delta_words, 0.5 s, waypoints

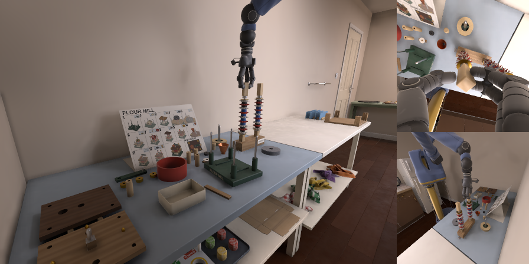R 257 22 1022, 0 100 0, 60 0 80, 25, tips 0 -24 158, 15 23 160, -15 23 160. Base. Camera 376, 0 25 97, 100 1 0

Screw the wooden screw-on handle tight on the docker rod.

R left 1 cw 30 close 19t500506497i500496498m500494498 B500500500
